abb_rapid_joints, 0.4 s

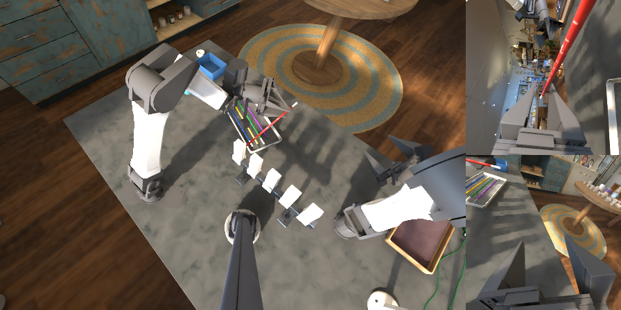R joints -65 -10 149 44 21 56, 280 -361 122, 84 42 -35, 55 -69 48, 75. L joints 32 29 119 -51 28 79, 346 -79 139, -7 -100 -6, 8 5 -100, 27. Camera -96 11 627, 47 8 -88, 17 -99 0
T_ROB_R: MoveAbsJ [-64.5,-10.4,149.1,44.4,20.5,56.1], vmax, fine, tool0;
T_ROB_R: g_MoveTo 75.0;
T_ROB_L: MoveAbsJ [32.0,28.7,119.0,-50.5,28.4,79.4], vmax, fine, tool0;
T_ROB_L: g_MoveTo 27.1;

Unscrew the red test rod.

T_ROB_L: MoveAbsJ [32.0,37.0,120.6,-75.7,27.6,98.7], vmax, fine, tool0;
T_ROB_L: g_MoveTo 0.0;
